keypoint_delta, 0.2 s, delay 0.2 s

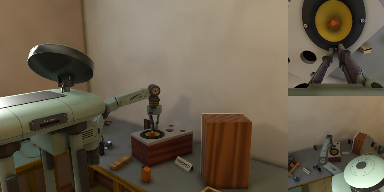R 53 529 1491, 0 100 0, -95 0 32, 13. Base. Camera 701, -1 21 98, 100 3 0

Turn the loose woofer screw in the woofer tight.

R497501501488499514510499486 B500500500
